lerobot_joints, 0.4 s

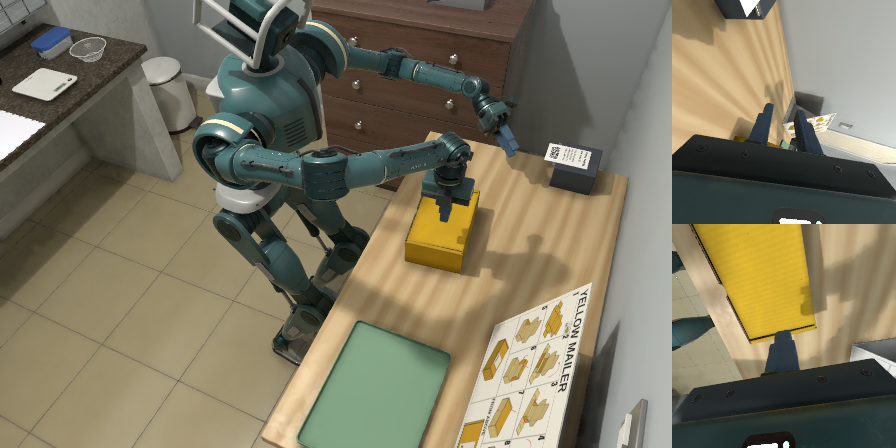R joints 110 15 -117 79 114 -75 -36, 516 -61 164, 0 -1 -100, 100 5 0, 0. L joints 32 51 -30 91 92 -37 45, 605 255 141, 70 -61 -38, 20 -35 91, 30. Torso joints 376. Base. Camera 727 -926 1153, -34 57 -75, 90 43 -8
{"right_j1.pos": 109.9, "right_j2.pos": 14.7, "right_j3.pos": -116.5, "right_j4.pos": 78.9, "right_j5.pos": 113.6, "right_j6.pos": -74.7, "right_j7.pos": -36.3, "right_grip.pos": 0, "left_j1.pos": 32.4, "left_j2.pos": 51.4, "left_j3.pos": -30.5, "left_j4.pos": 91.0, "left_j5.pos": 92.5, "left_j6.pos": -37.1, "left_j7.pos": 44.7, "left_grip.pos": 27, "t1.pos": 376.2, "forward.pos": 0.0, "left.pos": 0.0, "turn_left.pos": 0.0}

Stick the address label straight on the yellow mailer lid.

{"right_j1.pos": 109.9, "right_j2.pos": 14.7, "right_j3.pos": -116.5, "right_j4.pos": 78.9, "right_j5.pos": 113.6, "right_j6.pos": -74.7, "right_j7.pos": -36.3, "right_grip.pos": 0, "left_j1.pos": 20.9, "left_j2.pos": 47.6, "left_j3.pos": -22.7, "left_j4.pos": 94.1, "left_j5.pos": 56.6, "left_j6.pos": -19.7, "left_j7.pos": 79.2, "left_grip.pos": 27, "t1.pos": 376.2, "forward.pos": 0.0, "left.pos": 0.0, "turn_left.pos": 0.0}
